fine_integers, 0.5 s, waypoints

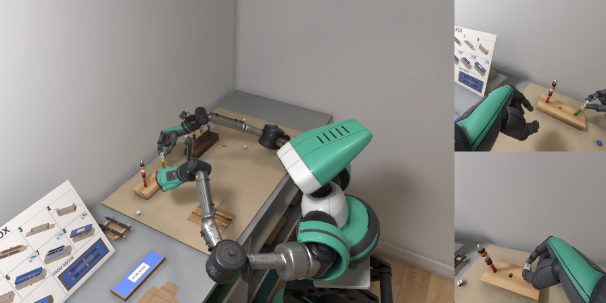R 749 -165 133, 18 62 -77, 96 -29 0, 3, tips 16 34 124, 16 59 125, 7 44 68, -10 41 60, -22 40 55. L 653 20 163, 28 -59 -76, -89 -46 3, 12, tips 15 -28 125, 15 -65 126, 6 -44 74, -10 -40 66, -22 -39 59. Base. Camera 158 1044 1092, 21 -78 -58, -97 -26 1
74917,-16468,13329,-21048,-15579,-7640,304,1561,3376,12427,1588,5948,12541,673,4410,6833,-1016,4107,6035,-2166,3972,5470,65259,2037,16284,22557,-13594,8152,1153,1483,-2813,12458,1492,-6546,12575,631,-4385,7437,-979,-4016,6615,-2159,-3897,5920,0,0,0

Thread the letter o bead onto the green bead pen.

74410,-18293,15032,-20972,-15672,-7601,920,1546,2900,12444,1450,6422,12559,667,4415,6758,-1032,4152,5984,-2086,4087,5337,65328,1984,16310,22531,-13664,8206,1197,1465,-2798,12459,1475,-6526,12569,600,-4342,7410,-984,-4020,6593,-2139,-3892,5918,29,-11,-1
